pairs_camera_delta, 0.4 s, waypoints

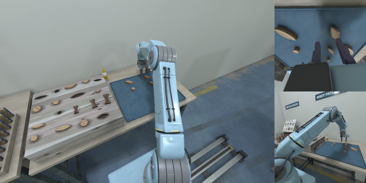R 37 -141 928, 0 71 71, 80 -42 42, 38. Base. Camera 628, 0 -71 -71

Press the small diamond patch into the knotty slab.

position x=+30 y=-2 z=+14 rotation rx=+0.2 ry=+0.1 rz=+0.0 | base forward=+0 left=+0 turn_left=+0.0
